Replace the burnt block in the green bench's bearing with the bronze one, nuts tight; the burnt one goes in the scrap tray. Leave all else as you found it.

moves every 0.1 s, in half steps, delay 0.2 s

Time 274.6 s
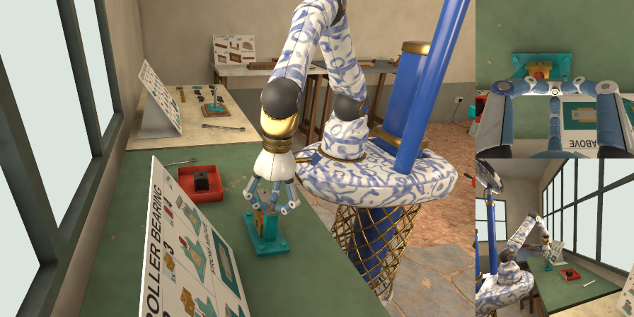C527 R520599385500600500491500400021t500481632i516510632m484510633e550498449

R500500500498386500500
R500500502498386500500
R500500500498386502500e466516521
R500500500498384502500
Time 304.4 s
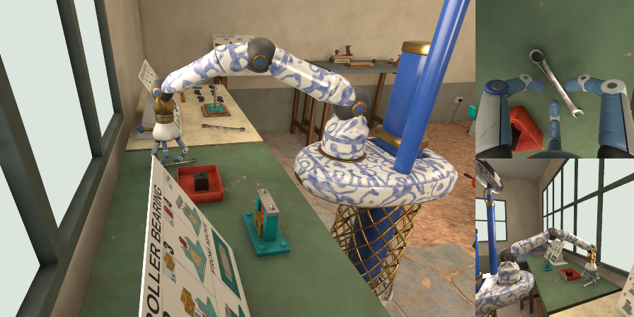C527 R442621480501600500559500581035t500475632i522513633m478513632e516529468

R508518499
R504516499
R502514500
R500510500
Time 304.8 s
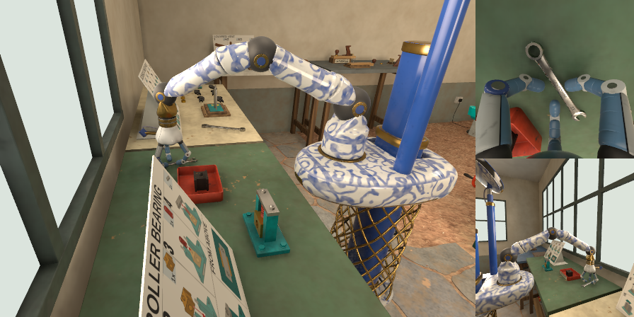C527 R444625480501600500558500582035t500475632i522513633m478513632e516529467

hold
hold
Rt500503501i498499501m502499501
Rt500505501i496498501m504498501
hold
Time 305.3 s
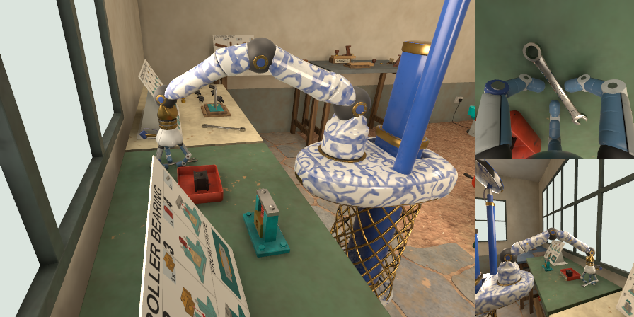C527 R444626480500600500558500582034t500475632i522512632m478513632e516529467

R502506500500500500500t500504500i496498500m504498500
Rt500503500i496498500m504497500
R500506500t500503500
Rt500503501i496498501m504498501
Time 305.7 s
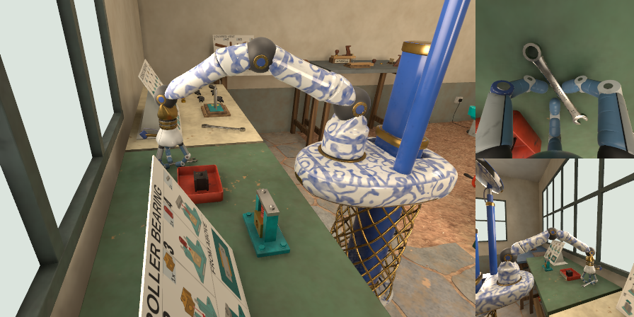C527 R444626480500600500558500582023t500481632i517510632m483510632e516529467

Rt500503501m504498501
Rt500503501i501500501
Rt500504500m504498500
Rt500504500m505498500
R500506500t500504500m504498500
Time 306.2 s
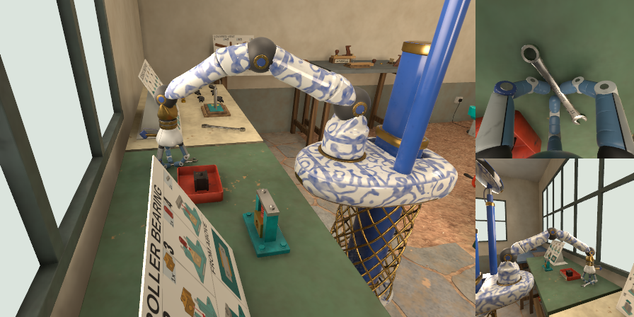C527 R444626480500600500558500582016t500485633i516509632m487507633e516529467

Rt500504500m504498500
Rt500505500m505498500
Rm505498500
Rt500505500m505498500
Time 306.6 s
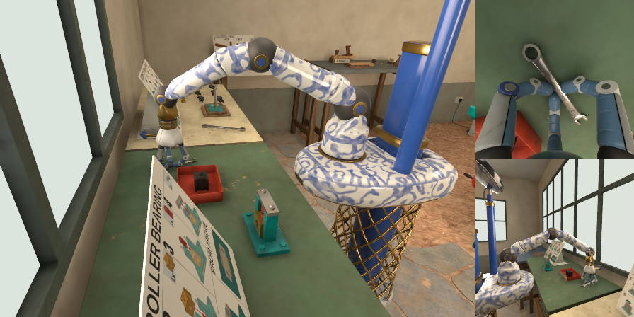C527 R444626480500600500558500582011t500489633i517510633m491505633e516529467

Rt500505500m505498500
Rt500501499i498498499m502499499
Rt500503497i494496497m505498496
hold
Ri493496497m506498496
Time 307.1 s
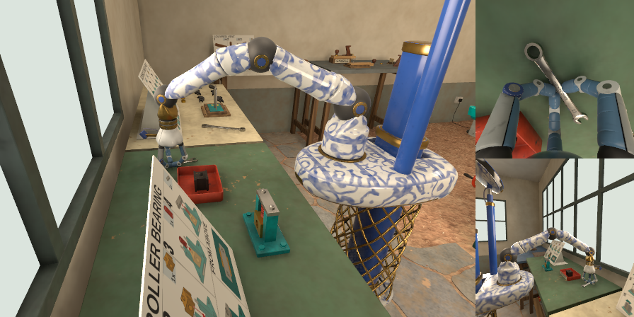C527 R444626480500600500558500582008t500492633i518510633m493503633e516529467

Rt500504498
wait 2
R500504502
R500502502
R500496502
R500486502
R498470500
R500452498
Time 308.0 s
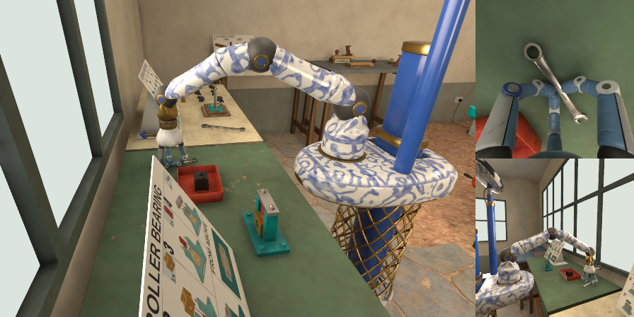C527 R444625480500600500558500582007t500492633i517510633m493503632e517528467

R503434495
R509424491
R521420475
R536424457
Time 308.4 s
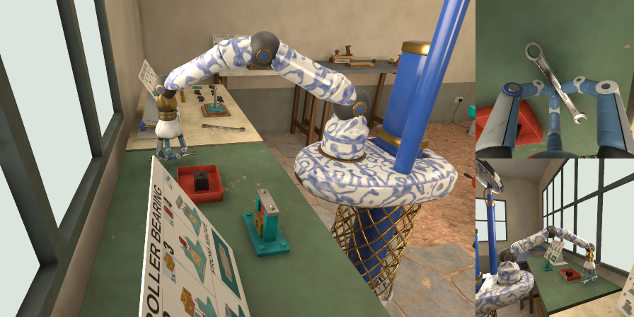C527 R444614479500600500558500582007t500492633i517510633m493503632e520522466

R550430441500496498500e552436479
R557438432500488498500e556440478
R554452436500470498500e552452481
R547466443500452498500e541464490
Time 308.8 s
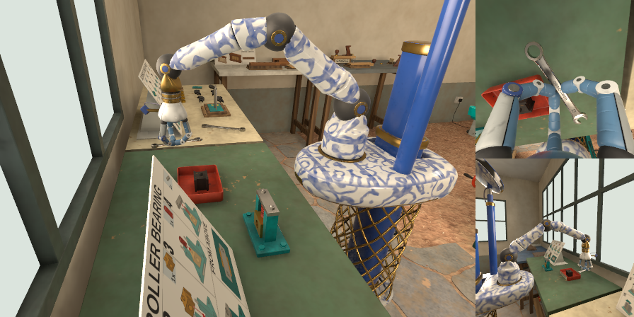C527 R453598469500600500556500583007t500492633i517510633m493503632e531508462

R536482455500430498500
R529494464500412498500
R526500468500404498500
R526502470500402498500
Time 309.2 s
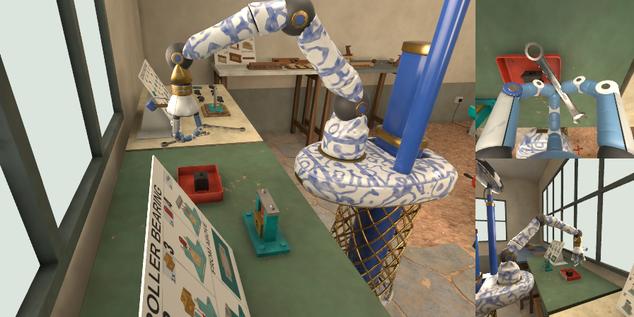C527 R462592458500600500517500599007t500492633i517510633m493503632e539502461

R526500472500400498500
R524500472500400498500
R524500470498402498500
R524502470498402498500
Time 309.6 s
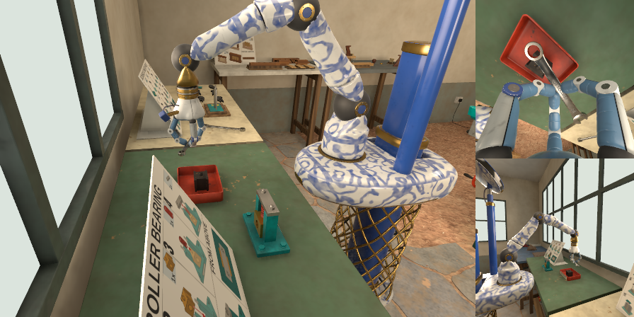C527 R467592452501600501445500584007t500492633i517510633m493503632e541499463

R524502470498402498500
R524502470498402498500
R524500472498402498500
R526500472498400498500
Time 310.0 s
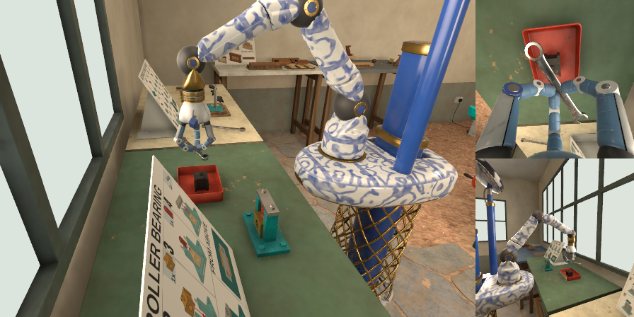C527 R473593445502600501403502525007t500492633i517510633m493503632e543498465

R524500470498400498500
R524502470498400498500
R524502470496402499500
R526500470495402497500
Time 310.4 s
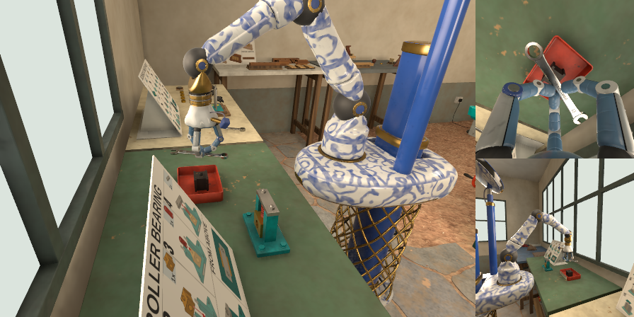C527 R478593439503600502413503452007t500492633i517510633m493503632e544497467

R524500472497402496500
R524500470496402499500
R524500470496402499500
R526500472496400499500
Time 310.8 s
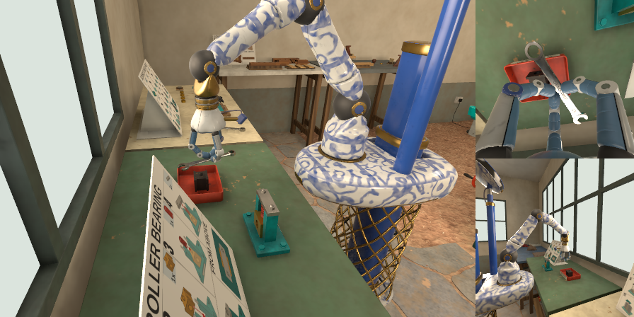C527 R484594432504600502477502403007t500492633i517510633m493503632e544497468

R526502472495400497500
R524502470494400497500
R524500470494404499500
R524500472496404499500
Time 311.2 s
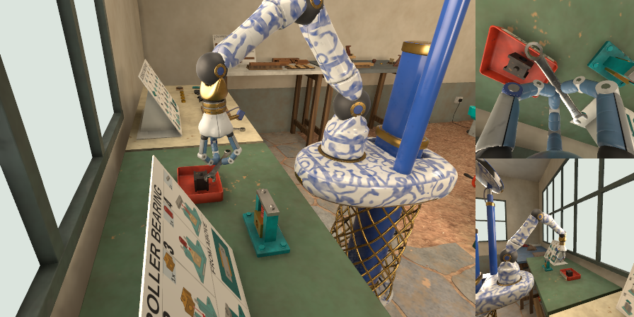C527 R489594425505600502550499413007t500492633i517510633m493503632e543497470

R521504477496418499500
R515510480496434499500
R510512486498456498500e485510508
R507512493498476498500
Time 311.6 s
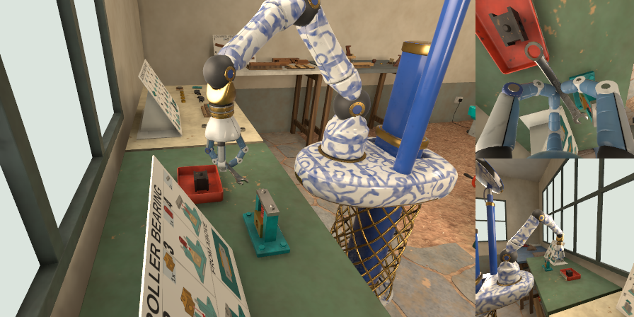C527 R493595420505600502589497454007t500492633i517510633m493503632e541498471

R504510497
R502508500
R500504502500500500500
hold
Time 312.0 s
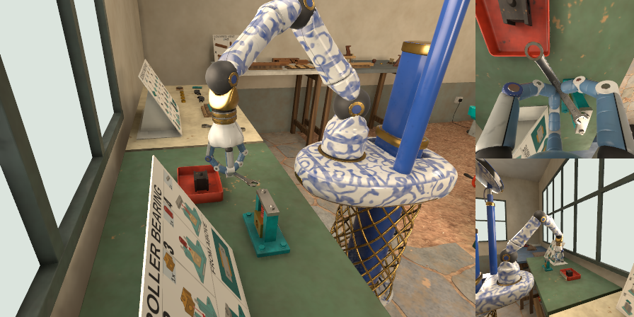C527 R494597419505600502595495469007t500492633i517510633m493503632e539500472

hold
hold
R506504499505504495500
R510510499511506492500
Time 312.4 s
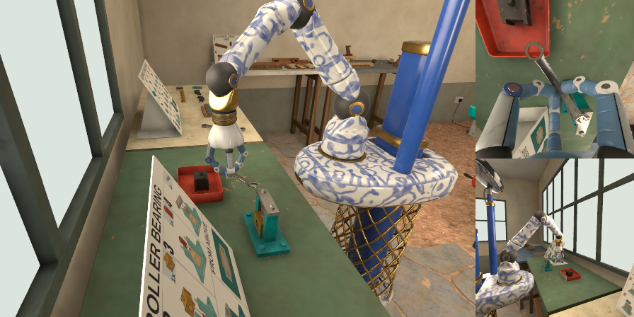C527 R494598419506600502595495469007t500492633i517510633m493503632e539500472

R510510497509504495500
R510506497
R511502494
R511500492
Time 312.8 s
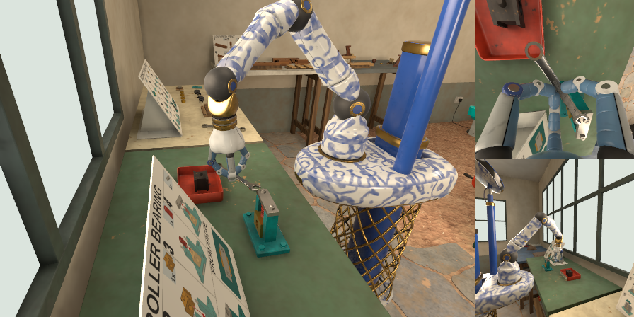C527 R496600419509599507594494466007t500492633i517510633m493503632e537501469

R509500491500496500500
R507500491500494500500
R509500495500502500500
R514500500500512500500m505498497
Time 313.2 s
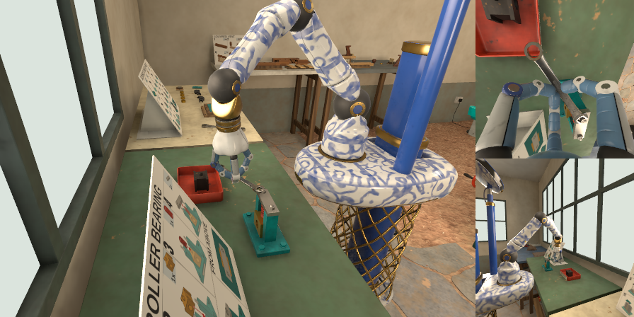C527 R498600417509599508595494468007t500492633i517510633m493503632e538501468

R508500501500506500500
R500498500500498498500
R498498498500496498500
hold
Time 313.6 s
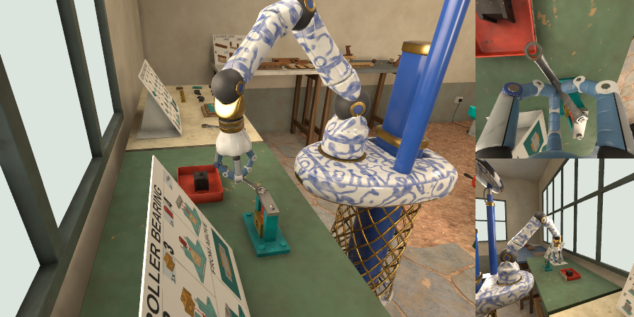C527 R500600417510599507593494465007t500492633i517510633m493503632e539501468

hold
R518500516499530504500
R536498529497562506500
R547496534499572504500
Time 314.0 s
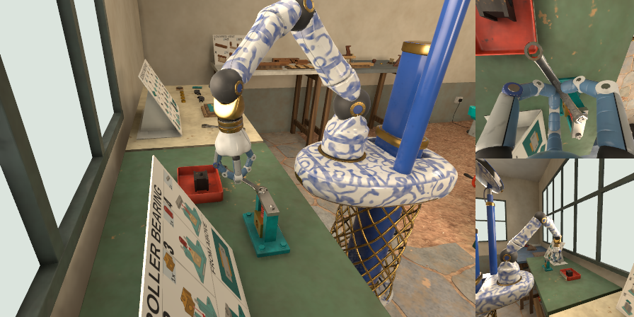C527 R501600418509599506591494458007t500492633i517509633m493503632e540499469

R550498527500572500500
R551498519500572498500
R552498511500572498500
R553498505502570498500
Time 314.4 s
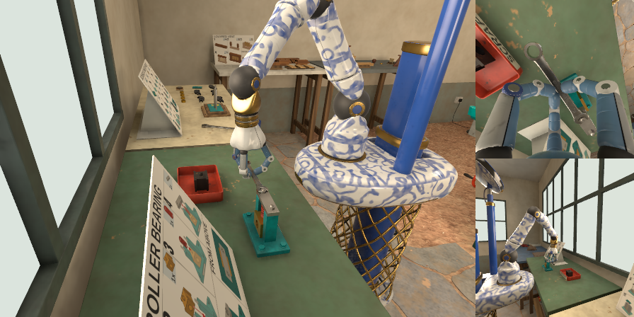C527 R513600424508600499550495414007t500492633i517510633m494503633e553491471

R552498497502568498500
R551498491500568498500
R548498485500566498500
R544500480500564498500
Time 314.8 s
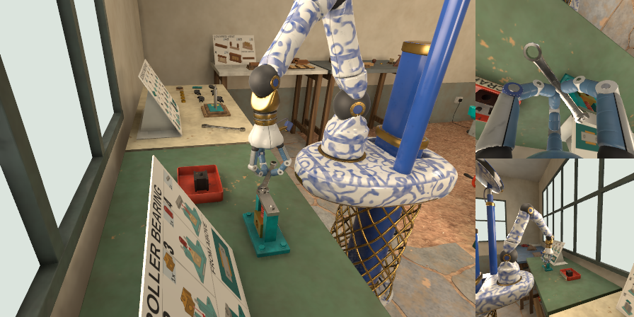C527 R523600423507600496507495400007t500492633i517509633m494503632e564486469

R541500474500564498500
R538498471500562498500
R532498467502558498500
R526498466500556498500
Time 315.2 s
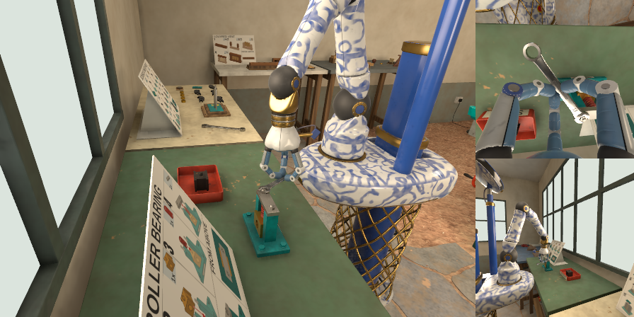C527 R532600417505600493460495409007t500492633i517509633m494503632e571484467

R523500465500554500500
R519500463500554500500
R513500464500550498500
R510498466500548498500
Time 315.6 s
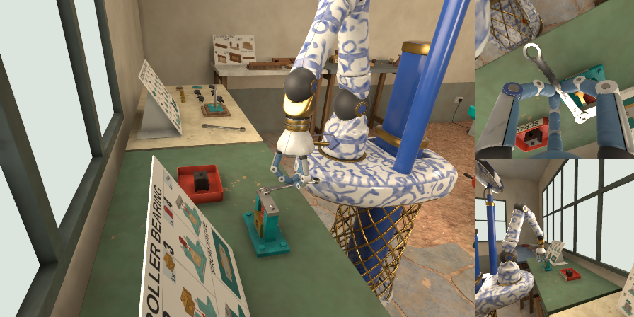C527 R538600408501600492423495436007t500492633i517509633m494503632e572484464

R508498467500546500500
R504500467500542500500
R500500470498540500500
R498500472498536500500
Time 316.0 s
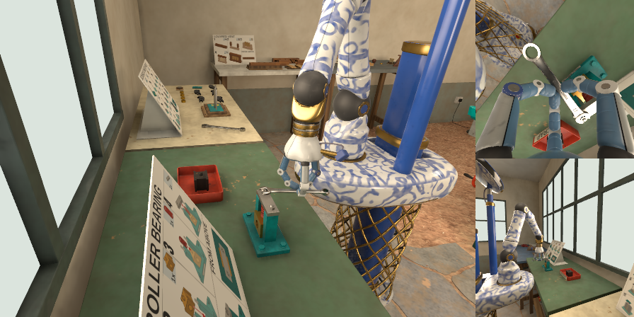C527 R539600402499600492408496461007t500492633i517509633m494503632e571485460

R498498474500532500500
R497500478500530500500
R495500480500526500500
R497500490500516500500
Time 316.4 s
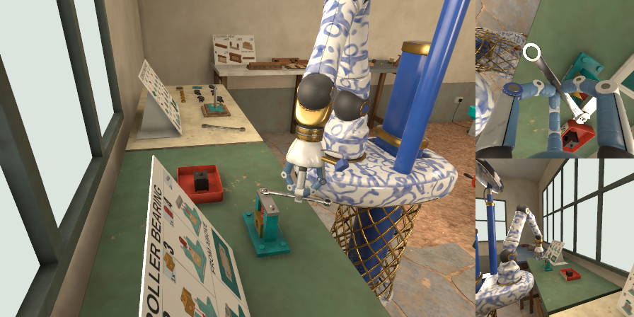C527 R538600396496600492401495486007t500492633i517509633m494503632e570487457

hold
R500498500
hold
R499500496500504500500
R491500481500528500500
